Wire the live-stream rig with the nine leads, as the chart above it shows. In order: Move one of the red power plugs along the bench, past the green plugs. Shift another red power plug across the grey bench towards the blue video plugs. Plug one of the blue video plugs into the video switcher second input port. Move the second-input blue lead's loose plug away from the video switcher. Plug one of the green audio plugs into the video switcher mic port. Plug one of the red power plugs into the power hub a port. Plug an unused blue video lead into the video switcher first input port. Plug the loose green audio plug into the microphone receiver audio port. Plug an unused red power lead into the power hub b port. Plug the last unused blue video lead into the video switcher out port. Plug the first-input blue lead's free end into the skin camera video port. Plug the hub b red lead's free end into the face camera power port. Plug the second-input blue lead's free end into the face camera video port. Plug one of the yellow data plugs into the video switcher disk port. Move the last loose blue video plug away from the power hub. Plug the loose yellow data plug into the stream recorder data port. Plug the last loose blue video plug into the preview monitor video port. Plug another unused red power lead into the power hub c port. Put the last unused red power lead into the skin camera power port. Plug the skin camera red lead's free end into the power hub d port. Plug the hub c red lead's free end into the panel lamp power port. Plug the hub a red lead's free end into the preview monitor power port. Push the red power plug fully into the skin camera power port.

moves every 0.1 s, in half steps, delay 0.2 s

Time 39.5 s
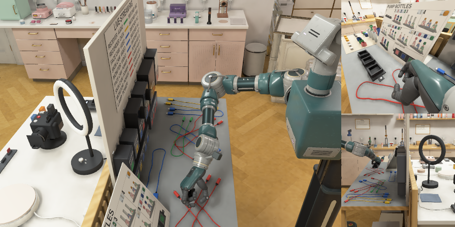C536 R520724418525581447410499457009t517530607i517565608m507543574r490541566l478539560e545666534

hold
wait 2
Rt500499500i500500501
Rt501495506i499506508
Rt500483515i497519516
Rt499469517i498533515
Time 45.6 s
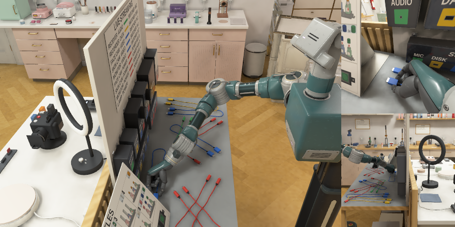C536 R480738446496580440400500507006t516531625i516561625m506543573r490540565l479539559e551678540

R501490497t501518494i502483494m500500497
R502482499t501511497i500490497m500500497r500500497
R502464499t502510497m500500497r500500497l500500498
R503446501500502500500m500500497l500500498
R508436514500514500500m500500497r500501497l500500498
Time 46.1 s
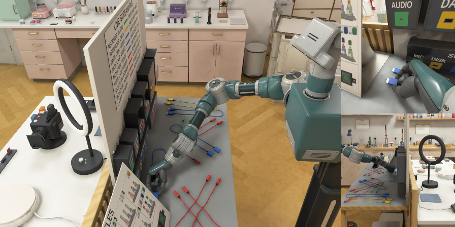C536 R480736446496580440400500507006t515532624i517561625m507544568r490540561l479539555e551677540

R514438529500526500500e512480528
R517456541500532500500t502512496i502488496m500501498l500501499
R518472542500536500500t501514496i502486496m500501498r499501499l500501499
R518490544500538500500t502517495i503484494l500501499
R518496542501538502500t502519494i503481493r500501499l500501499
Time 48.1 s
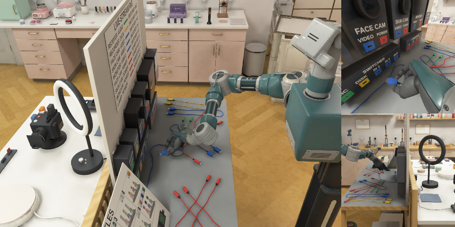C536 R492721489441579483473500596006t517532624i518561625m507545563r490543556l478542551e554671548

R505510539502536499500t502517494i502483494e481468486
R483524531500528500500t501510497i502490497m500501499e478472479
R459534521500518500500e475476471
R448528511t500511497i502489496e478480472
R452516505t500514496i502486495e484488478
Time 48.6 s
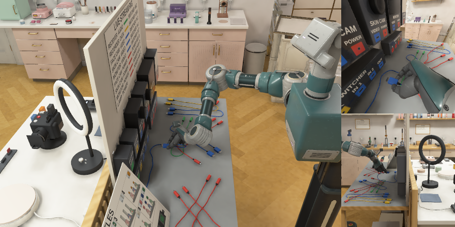C536 R492723501438579503505500600006t518532624i515561625m507545563r490543556l478542551e550663545

R474506500500500500500t500517495i502484494e493498488
R494500500t501519494i503482494e495496493
Rt501517495i503484495e500502500
Rt500510497i501490497
hold
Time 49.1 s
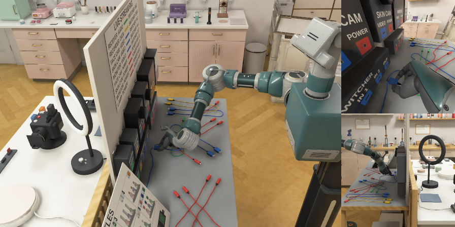C536 R482728503439579505509500600007t517532624i515561625m507546562r490543556l478542551e546660540

R499500498
R486502497506496500500
R473502498511492500500
R471502499509494501500
R477500501
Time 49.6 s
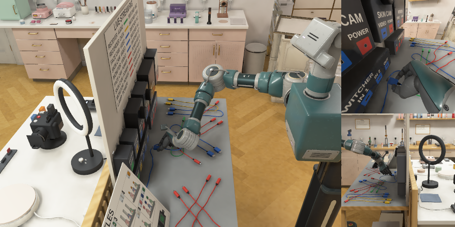C536 R481728503439579506508499600007t517531624i515561626m507546562r490543556l478542551e546660539

R483498501
R489498500
R494498500
R496498502
Rt500511497i502488496
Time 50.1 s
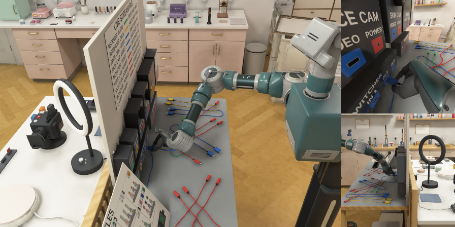C536 R475728503438578507505495600007t517531624i515561625m507546562r490543556l478542551e544660536

Rt501514496i503485495m500500501
Rt502516495i503483494
Rt502519494i503481493
Rt503525491i504475490
R492500497t505535484i507466482l500500501
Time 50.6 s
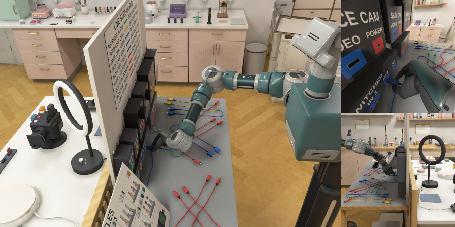C536 R474728504438578507505495600007t516532624i516561625m507545563r490543556l478542551e544660536

R488498496t505536483i507464481
R488498496t505536482i507463480
R489496494t507536482l501500500
hold
R491498495
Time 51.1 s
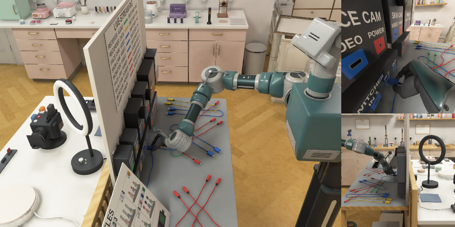C536 R474728504439579508505495600005t514533624i515561625m507545563r490543556l478542551e544660536

hold
hold
R497500497t504518493i504479492
R502500499499500503500t500499500i500499500
R506504498498504510500i500501500
R507506495495508515500t499499500i499501500
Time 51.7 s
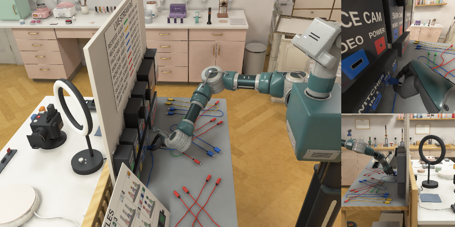C536 R474728504439579508505495600005t514534623i515562626m507545563r490543556l478542551e544660535

R515506494495508519500t500499500i500501500e499502498
R521504493497508519500t500498500i500502500e496490495
R517502495498504512500t500497500i500502499e496492495
hold
hold
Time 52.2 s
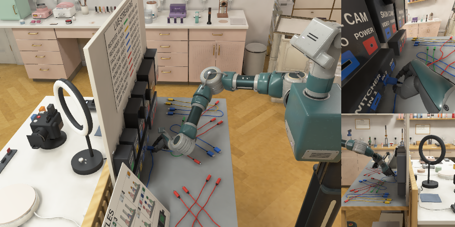C536 R475730503430571509511499599009t514531624i515566626m507546563r490543556l478542551e543661535

Rm500499502r500499502l500499501
Rt501499500i500499500m500498506r500498503l500499503
Rm500498507r500498507l500499503
R502498499t501499501m500498505r500500505l501498506
Rm500499504r500499503l500500503
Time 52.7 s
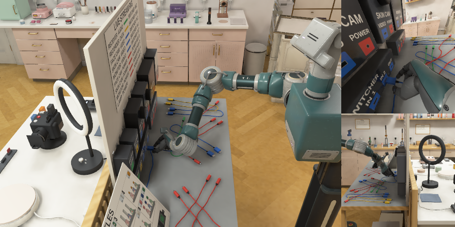C536 R476730503429570509512500599012t514529624i515567625m507544565r490542558l478541552e543660535

Rm499500502r500500502l500500503
Rm499500502r500500502l500500502
Rm500500502r500500502
Rm500500502r500500502
Rt500505500i500496500m500501502r500499502l501500501
R502498499
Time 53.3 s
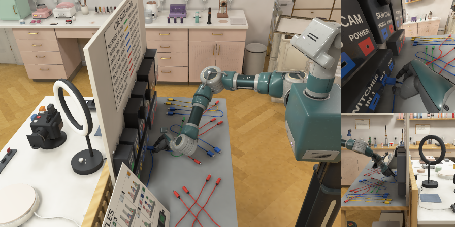C536 R476730503429570509512500599011t514528624i515566625m506542572r490541564l478539559e543660535

Rt500505500i500495500
Rt500504500i500495500
Rt501507498i501493498
Rt502517494i503483494m500500497r500500497l500500498
Rt503523491i504479491
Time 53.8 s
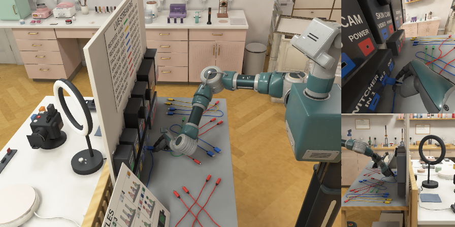C536 R476729504429570509512500599006t514532625i515563626m506543574r490540566l479539559e543660535

Ri504479491m500500497r500500497l501500497
Rt504518493i504481492m500500497r500500497
Rt504519492i504480491m500500497r500500497l501500498
R494496496t503520492i501478490m500500497r500500497l500500498
R485494491t503521490i497477489m500500497r500500497l500500498
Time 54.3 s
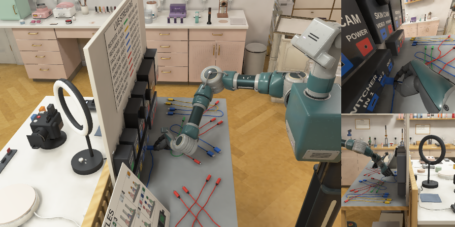C536 R477730504429570510513499599000t516540622i524557625m506543570r490540562l479539556e544660536

R489494494500500500500t506523490i505476489m500500497l500500498
R485494495t507524489i505474487m500500497r500501498l500501498
R480496493t507519492i505476489r500501498
R477496492t507514494i504479491m500501498l500501498
R479496491t507510497i503483494m500501498r499501498
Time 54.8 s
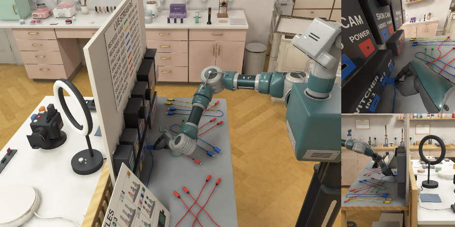C536 R476729504430570510513499599000t510543621i516558625m506543565r490540559l479540553e543660535

R479496491t507506498i503486495l500501499
R484496494t506504499i502488496m500501499l500501499
R488496498t506502500i502491497r500502499
R489498500i501492498
Rt505504499i502490497
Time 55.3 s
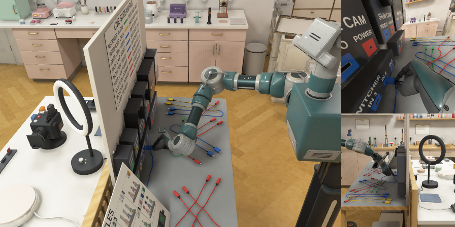C536 R475729503430571510513499599000t511542622i516559625m507545563r490541556l478542551e543660534

Rt504506499
Rt504505499
Rt504504499i501492498
R493498499t504502499i501493498m500500501r500500501l500500501
R497498499t503496500i500499499m500501503r500498503l501499503
R500498500t503490501i499505500m500497507r500499505l501498507
Rt503488502i499508501m500497508r500498505l500498505
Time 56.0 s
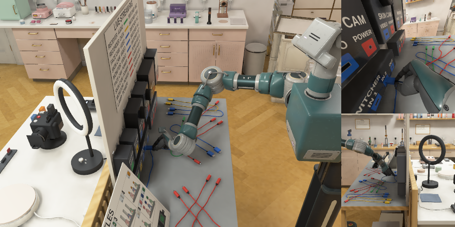C536 R475729503430570509513499599000t512541623i516558625m507545563r490543556l478542551e543660534

Rt503488502i499509501m500499508l500499503
Ri499509501r500500502l500500502
Rt500498500i499507501m500500502r500500502
Ri500502500m499500501r500500502
Ri500498500r500500502l501500501
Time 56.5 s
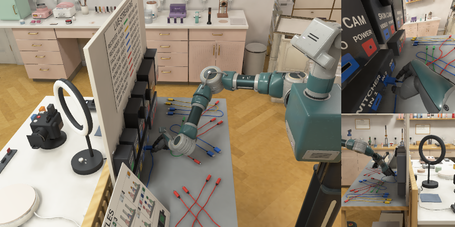C536 R475729503429570509512500599012t516527625i515566625m507543573r490541562l478539557e543660535

Rr500500502
Rl500500501
R504498498t500505500i500495500r500499502
R508498499i501494500
R510498498i501494500
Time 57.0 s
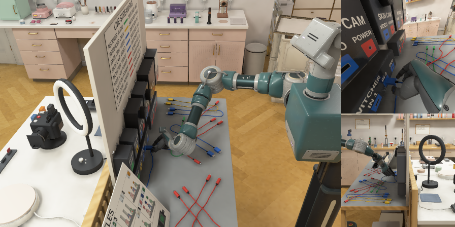C536 R475729504429570509512500599013t515527624i515567626m506543574r490541565l479540559e543660535

Rt500504500i501494500
Rt500504500i500494500
Ri500494500
R499500498t499504500i500494500
R497498497t500504500i501494499
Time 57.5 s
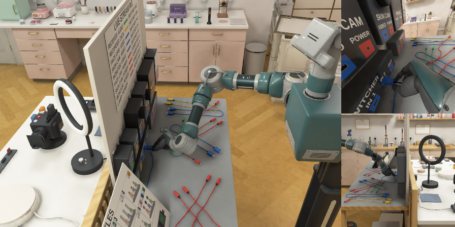C536 R476729504429570509512500599001t515534624i516557626m506543574r490540566l478540559e544660536

R493498494t500505500i500498499
R491498495t501508498i502490497r500500499
R488498496t503523490i505474488m501500497r500500497l501500498
R486498497t506535481i509460477
R485498495t507539477i510457472m500500497r500500497l501500497
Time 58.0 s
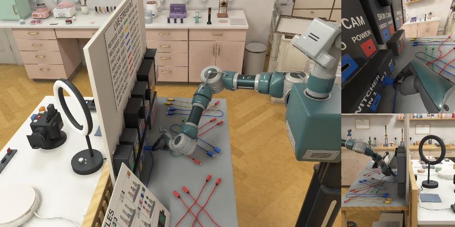C536 R476729503429570509512500599000t514538625i516556626m506543574r490540566l478540559e543660535

Rt507538478i510457473m500500497r500500497
R490500496m500500497r500500497l501500498
R496500495m500500497r500500497l500500498
R498500496i510456472m500500497r500500497l500500498
hold
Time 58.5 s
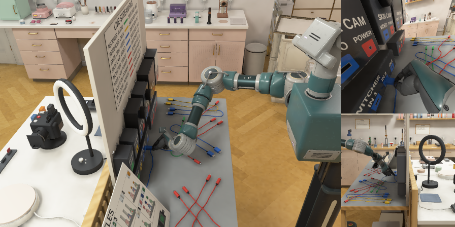C536 R475729503429570510513499599000t514541623i516555627m506543569r490540561l479540556e543660534

Rm500500497r500501497l500501498
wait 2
R499498498t506532482i509459476
R502498499t503513493i504479490m500500503r500499502l501499502
Rt501491500i500505498m500499507r500500506l501499506
R503494497t501483501i499516499m500499508r500500506
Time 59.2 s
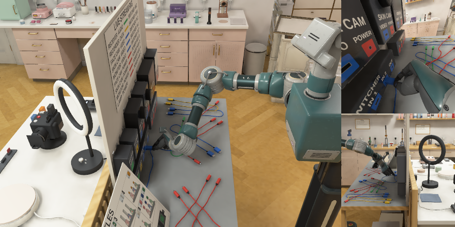C536 R476728503429570509513500599000t514541623i516555627m506543565r490540557l479541552e543660535

R515472494t500482501i499519499m500500505r500500504l500499504
R534448492i499518499m500501503r500500502l500500502e505460517
R558436489500496500500t499496501i499505500r500500502e506442519
R568442481500490500500i500499501l500500501e509448522
R544464466501480497500t500502500i500496501m500500501r499500502
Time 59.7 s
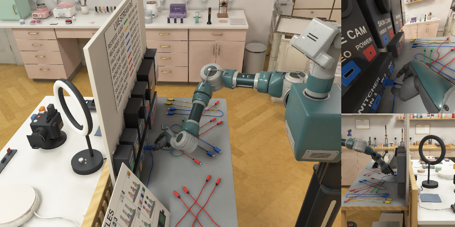C536 R479723502429570509512500599019t515523624i515572625m506543573r491540564l479539558e544656537

R509486455500470496500
R489498446500462494500
R484502446500460494500
R484500446500462496500
R484498446502462495500
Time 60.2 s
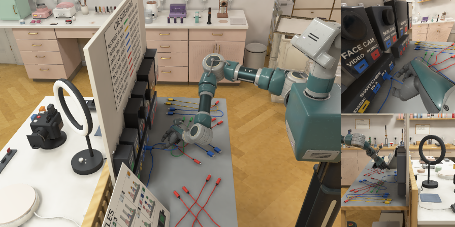C536 R487715495430571496495500600018t515524624i515571625m506543574r490540566l479539559e545647539

R484498446502460495500
R482498447502460495500
R482498447501462497500
R482498447503462497500
R482498447503462497500e498502496
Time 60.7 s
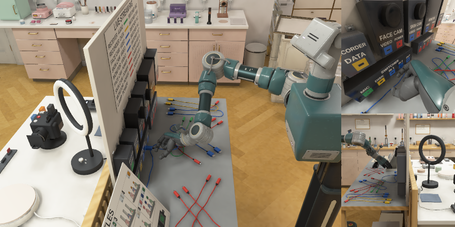C536 R482716478441575471456500590018t515524624i515571625m506543574r490540566l479539559e544644538

R481498445503462497500e498498494
R482500447503462497500
R481502445503462497500
R481514445503462497500
R483528449503466497500
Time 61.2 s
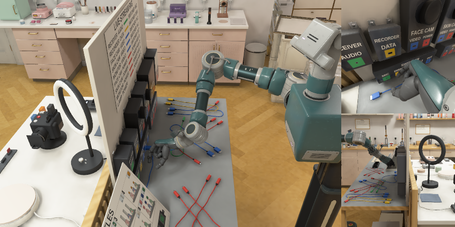C536 R478716464456578455428500569018t515524624i515571625m506543574r490540566l479539559e543642536

R485540459504478498500
R490546470502488499500
R495532483
hold
R502498499
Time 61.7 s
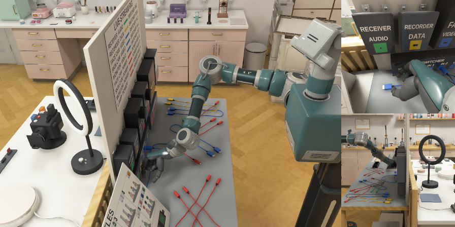C536 R474724452471580448413500549018t515524624i515571625m506543574r490540566l479539559e540646530

hold
R501502497
R496516484500504500500
R490530470500506500500
R483542459500508500500
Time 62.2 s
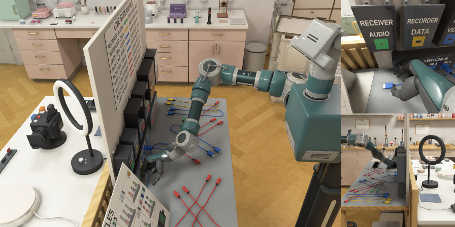C536 R473725451471580448413500549018t515524624i515571625m506543574r490540566l479539559e540648530

R481546458500510500500
R487546464500510500500e489538446
R492542475501506502500e493532457
R496536486
R502530495
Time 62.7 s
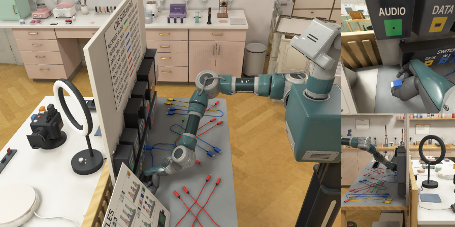C536 R469736442467580450417501555018t515524624i515571625m506543574r490540566l479539559e536657517

R506528498501496497500i499499500
R512528497501492497500t498508499i500491499m500500498r500501498l500500499
R521528498500484496500t498517496i501482495m500500497r500500497l500500497
R528526499502474495500t499524492i503475491m500500497l501500497
R536526498501466493500t498515496i501480494m500500497r500500497l501501497
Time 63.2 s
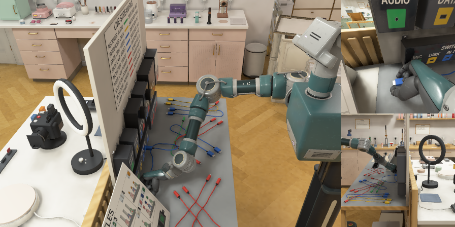C536 R468739441465579449416498554017t519524624i516570625m506543574r490540566l479539559e536660515

R539524499500464494500t497502500i499491498m500500497r500500497l501501497
R539522501500462494500t497493503i498499501m500500497e516512543
R538524504501462493500t497489502i498502501m500500497r500500497l500500498e518522544
R534526503501464493500t497490502r500501499e518522538
R529526503501468493500t497491501i498499499m500500501r500501501l500500502e513516525
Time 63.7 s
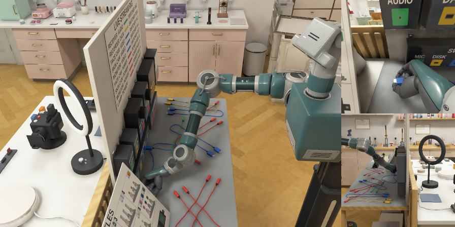C536 R474739442480579442405498530005t518535622i517566625m506543569r490540561l479540555e538658524

R520528502501474493500m500500503r500501503e508512514
R515528500502480495500t497498501i498489499m500500504r500500503l500500503e505510507
R514526498502488495500t497509498i499478496m500500501r500500501l500500501
R514526498t498523492i502465490m500500499r500500498l500500499
Rt501534484i505453481m500500497l501501498
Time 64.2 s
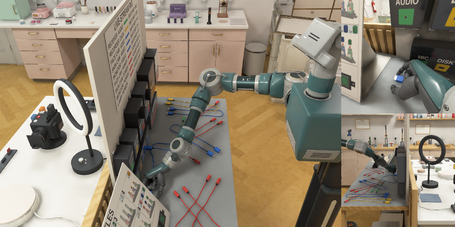C536 R477739443494579439400497506017t519529623i517578626m506543569r490541562l479540556e542661531

Rt501524489i504465485m500500497r500500497l501501498
Rt500514495i502475492m500500497r500500497l501501498
Rt497499501i500494499m500500497l500500498
Rt497494503i499501502m500500497r500501497l500500498
Rt496482505i497516504m500500506r500499505l501498505
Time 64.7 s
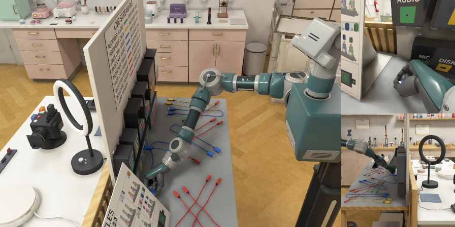C536 R477739443496579439400498503000t519545619i518553621m506543567r490541560l479541554e542661531

Rt496481504i496522504m500498506l501498506
Rt496480504i496525504m500500504l500499505
Rt494480503i495526504m500500502r500500502l500500502
Rt493481503i495526504m500500502r500500502l500500501
Rt492482502i495526503m500500502l500500501
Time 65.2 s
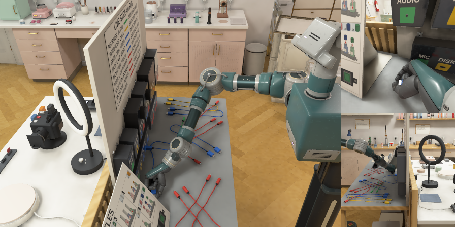C536 R478739443497579439400499503001t520534622i517558622m507542571r490540564l479539558e542660531

R504512500503500497500t492486502i495523503m500501502
R504488500t491489501i495522502e505492511
R502460510t496507499i499500500e512482528
R499430524502496499500t502527494i504472494m500500498r500501498l500500498e517462541
R501428543500494500500t506541487i507456486m500500497r500500497l501500497e517444541
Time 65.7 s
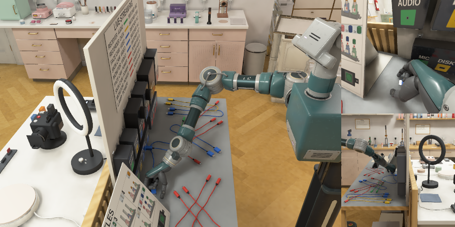C536 R479738443498580439400499503025t516519625i514574626m507543573r490540565l479539559e542659532

R500456563500492500500t502499501i501499500m500500501r500500501l500500501e522454543
R495482567500492500500i496514504l500500502e519466535
R492494560500492500500i494516505r500500502l500500502
R496498538i497505501
R501500517i499501500
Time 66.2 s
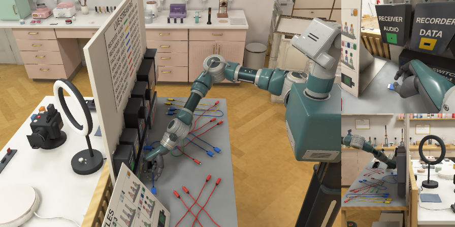C536 R477725454501580440400500499000t515538621i521558623m507543572r490540564l479539558e547649543

hold
hold
hold
hold
R502516480500494500500
R504536462500490500500
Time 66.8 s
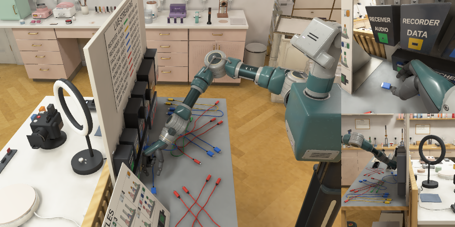C536 R476725461502580440400500496015t515525625i515568625m507543574r490540566l479539560e548646544

R505548455500490500500
R504548464500492500500
R504544479500494500500
R501534493
R502518499
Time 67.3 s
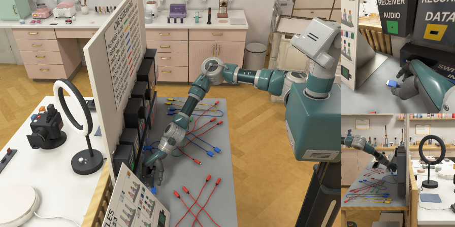C536 R477734454507580440401500489015t515525625i515568625m507543574r490540566l479539560e544652538

hold
hold
R502518488t499504500i500498500
R503528481t499506500i500496500
R506530484
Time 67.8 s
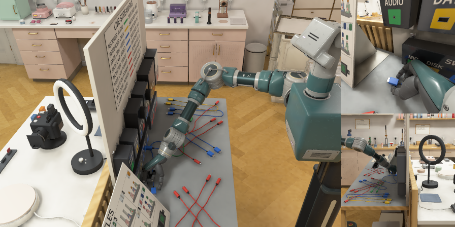C536 R477738453507580440401500488016t516525625i515569625m507543574r490540566l479539560e544655537

Rt497506499i500497500
Rt496506499
Rt496507499
Ri499499501
Rt496503500i499501501
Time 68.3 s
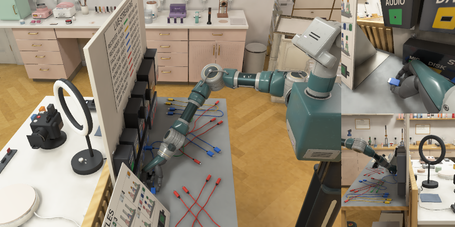C536 R476738451506579439401499488010t519529625i516564625m507543574r490540566l479539560e543658536

Rt497509497i500495499m500500499l500500499
Rt497518494i501487496m500500497r500500497l500500497
R510526492t499525490i503480492l501500497
R512524493m500500497r500500497
R512518493m500500497r500500497l501501498
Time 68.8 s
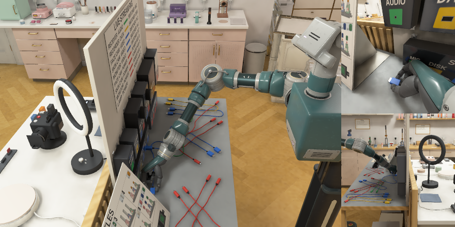C536 R476738451506579439401498488006t519531625i516562625m507543574r490540566l479539559e543658536

R514508492m500500497l501500498
R526490494m500500497r500500497l500500498
R541470500m500500497r500500497l500500498
R560456514500492500500t500518494i502482494m500500497l500500498
R581460527500484500500t500515495i501484495m500500497r499501498l500501498
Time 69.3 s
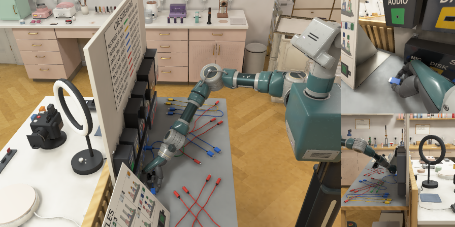C536 R478738450507580440401500488004t518534624i517563625m507543568r491540561l479539555e544657537

R592480538500476500500t501518494i502482494m500500497r499501498l500501498
R594498543500472500500t501520492i502480492m500501498
R594506543499470498500t502522492i503479492r500501499l500501499
R591510542501470497500m500501499r500502499l500501499
R576524531502478499500
